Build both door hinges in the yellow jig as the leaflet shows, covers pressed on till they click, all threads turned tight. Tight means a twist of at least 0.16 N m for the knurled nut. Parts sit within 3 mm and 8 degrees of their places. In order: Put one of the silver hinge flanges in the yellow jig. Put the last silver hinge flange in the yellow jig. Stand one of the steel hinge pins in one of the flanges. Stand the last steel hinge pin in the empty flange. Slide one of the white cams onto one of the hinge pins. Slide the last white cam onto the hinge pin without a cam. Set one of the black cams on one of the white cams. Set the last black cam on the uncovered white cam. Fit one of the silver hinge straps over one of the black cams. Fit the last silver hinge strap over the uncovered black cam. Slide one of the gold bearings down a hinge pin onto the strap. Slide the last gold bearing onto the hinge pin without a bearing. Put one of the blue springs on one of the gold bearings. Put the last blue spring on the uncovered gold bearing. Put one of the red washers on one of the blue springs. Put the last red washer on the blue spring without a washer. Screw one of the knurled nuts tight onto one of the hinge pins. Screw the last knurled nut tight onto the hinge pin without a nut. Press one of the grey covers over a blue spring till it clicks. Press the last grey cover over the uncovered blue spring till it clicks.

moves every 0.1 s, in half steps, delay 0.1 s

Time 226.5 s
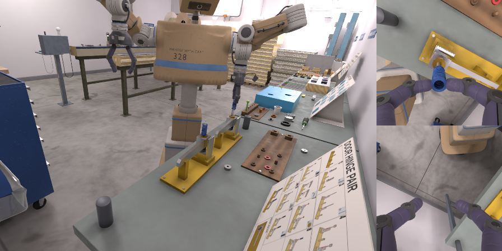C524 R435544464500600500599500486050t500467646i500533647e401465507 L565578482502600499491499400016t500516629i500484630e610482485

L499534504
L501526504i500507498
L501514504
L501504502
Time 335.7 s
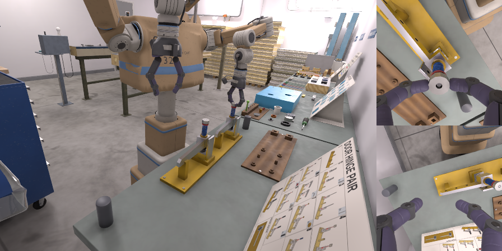C524 R488544399500600500580500560050t500467646i500533647e434465404 L565581482500600500469500595024t500519630i500479630e593491523

L498498501500584500500t500497496i500514493e495488497
L499500503498608501500t500492493i500522487
L499498503498618501500t500489494
L499498503500620500500t500487494i500521489e492486496
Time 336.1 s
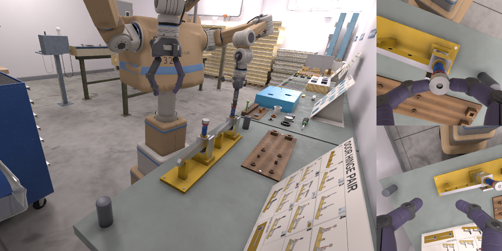C524 R488544398500600500580500560050t500467646i500533647e434465404 L565581482500600500533500594022t500520629i500481629e592489523

L499498503500622500500
L499496503500620500500
L501498504500622500500
L501498504500622500500e493486498
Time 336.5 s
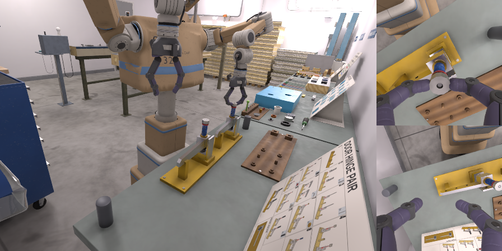C524 R488544399500600500580500560050t500467646i500533647e434465404 L565581482500600500593500536022t500520629i500482630e591486522

L499498504500622500500
L499498503500622500500
L499498503500622500500
L501498502498624501500e491486499
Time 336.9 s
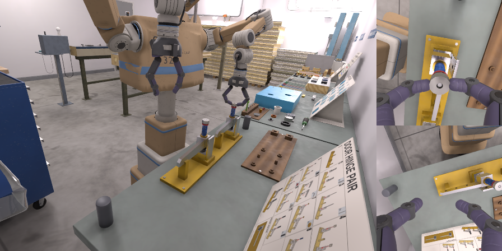C524 R488544399500600500580500560050t500467646i500533647e434465404 L565581482500600500587500450022t500520629i500482630e590484522

L501498504498620501500
L499498504500622500500
L499498503500622500500
L501498502500622500500e488486495
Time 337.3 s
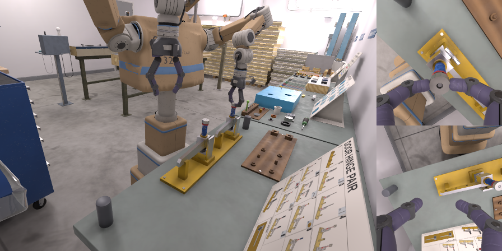C524 R488544399500600500580500560050t500467646i500533647e434465404 L565581482500600500517500402022t500520629i500482630e588481522

L501498502500624500500
L499498503500622500500
L499498503500622500500
L501498502498622501500e489486497
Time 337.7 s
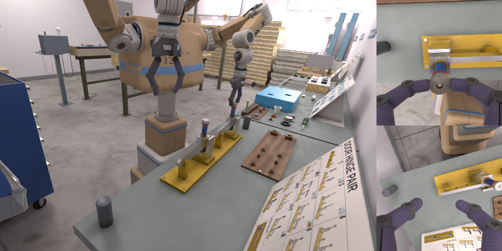C524 R488544398500600500580500560050t500467646i500533647e434465404 L565581482500600500434500425022t500520629i500482630e586478521

L501498502498620501500e497496499
L499498503500624500500
L499498503500622500500
L499498503500618500500
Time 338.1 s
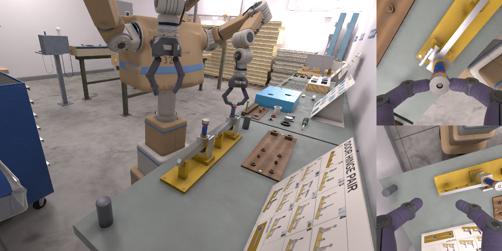C524 R488544399500600500580500561050t500467646i500533647e434465404 L565581482500600500400500502022t500520629i500482630e585476521

L499498503500598500500
L499498503500574500500
L499498503500542500500
hold
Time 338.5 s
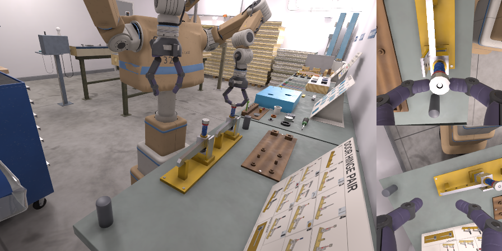C524 R488544399500600500580500560050t500467646i500533647e434465404 L565581482500600500421501562022t500520629i500482630e583475521

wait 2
Lt500493497i500511495
Lt500500499i500501500
Lt500502500i500498500
Lt500505500i500496500
Li500496500
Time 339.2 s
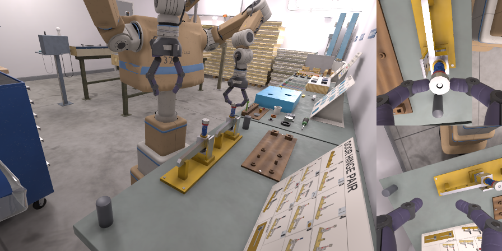C524 R488544399500600500580500560050t500467646i500533647e434465404 L565581482500600500423501564025t500522629i500480630e583475520

hold
Li500497500
hold
hold
hold
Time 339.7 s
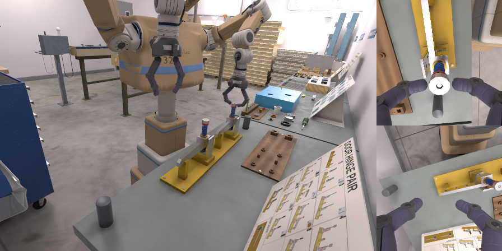C524 R488544399500600500580500560050t500467646i500533647e434465404 L565581482500600500423501564033t500526629i500476630e583475520

L501498504500486500500
L501498504500460500500
L499498503500430500500
L499498503500402500500
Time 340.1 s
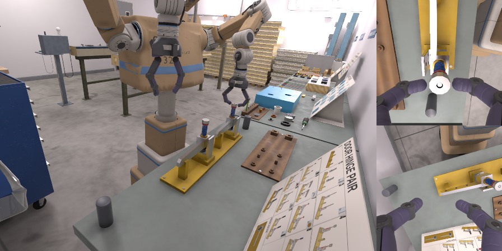C524 R488544399500600500580500560050t500467646i500533647e434465404 L565581482500600500412500548034t500526629i500475630e584475521

L499498503500384500500
L499498503500378500500e509514501
L499498503500378500500
L499498503500378500500
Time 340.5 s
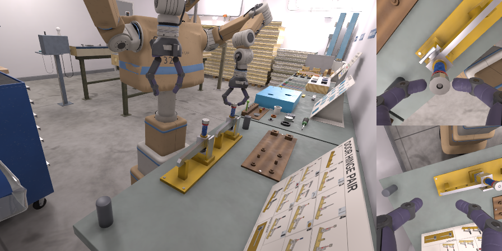C524 R488544398500600500580500560050t500467646i500533647e434465404 L565581482500600500405500468034t500526629i500475630e586478521

L499498503500380500500
L499498503500378500500e506512500
L499498504502380499500
L499498503502380499500
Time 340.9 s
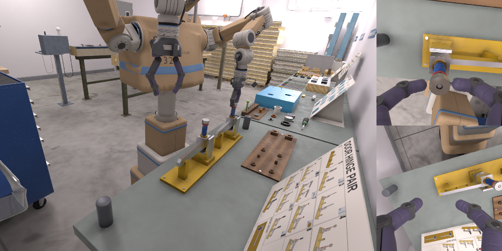C524 R488544399500600500580500560050t500467646i500533647e434465404 L565581482499600500474500403034t500526629i500475630e588482522

L499498503502378499500
L499498503499380498500
L499498503499380498500e504510499
L499498503500378500500
